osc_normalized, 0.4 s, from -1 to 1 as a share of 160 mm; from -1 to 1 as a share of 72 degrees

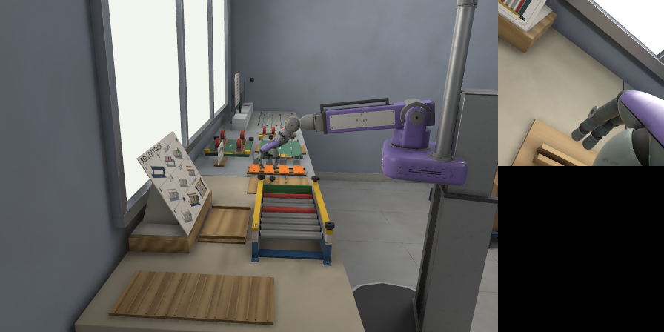R 646 37 126, -2 0 -100, 100 6 -2, 43, tips 15 19 122, 24 76 123, 6 77 123, -8 32 78, -18 32 70. Base. Camera 220 1639 633, 29 -91 -29, -95 -31 1

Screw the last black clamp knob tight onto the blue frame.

[0.034, -0.442, -0.149, 0.001, -0.007, 0.422, 0.08, 0.000, 0.000, 0.000, 0.000, 0.000, 0.000, 0.000, 0.000, 0.000, 0.000, 0.000, 0.000, 0.000, 0.000, 0.000, 0.000, 0.000, 0.000]
